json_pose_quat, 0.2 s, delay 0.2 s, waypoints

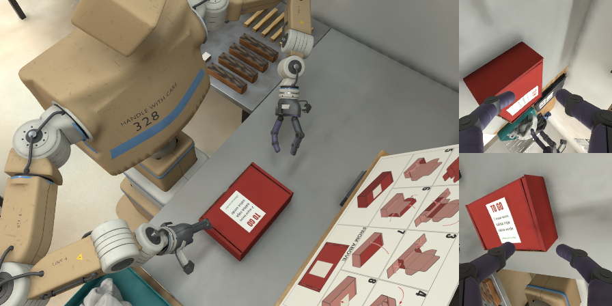R 361 -177 168, 10 51 -86, -34 -79 -51, 50, tips 0 -33 146, 0 34 147. L 391 180 156, 47 -67 -57, 75 -3 66, 50, tips 0 33 146, 0 -33 147. Base. Camera 584 -317 1070, -30 37 -88, 78 63 -1
{"right": {"position": [0.361, -0.177, 0.168], "rotation": [0.268, -0.946, 0.179, -0.001], "gripper": 0.050, "thumb": [0.000, -0.033, 0.146], "index": [0.000, 0.034, 0.147]}, "left": {"position": [0.391, 0.180, 0.156], "rotation": [0.462, 0.719, 0.519, -0.005], "gripper": 0.050, "thumb": [0.000, 0.033, 0.146], "index": [0.000, -0.033, 0.147]}, "base": [0.000, 0.000, 0.000]}

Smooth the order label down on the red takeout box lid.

{"right": {"position": [0.398, -0.097, 0.154], "rotation": [0.279, -0.950, 0.144, -0.007], "index": [0.000, 0.033, 0.147]}, "left": {"rotation": [0.463, 0.719, 0.519, -0.006]}}
